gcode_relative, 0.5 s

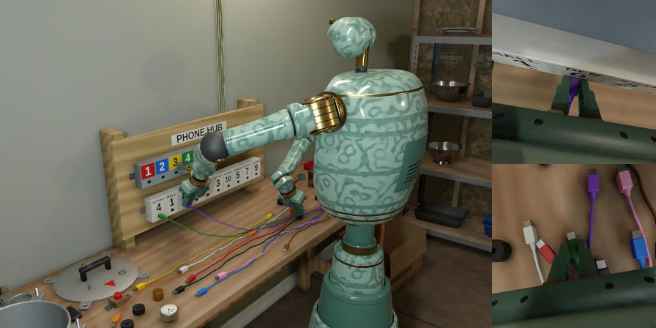R 340 -120 19, -3 -58 -82, -100 4 1, 15. L 569 302 132, 52 0 -85, 1 -100 0, 14. Base. Camera -653 1362 818, 62 -72 -32, -76 -65 -2

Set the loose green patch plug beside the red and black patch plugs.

T1 G91 G1 X-0.3 Y-0.7 Z6.2 A0.0 B0.0 C0.2 S29.5
T2 G91 G1 X-6.0 Y0.0 Z4.4 A0.0 B0.2 C-0.1 S26.3
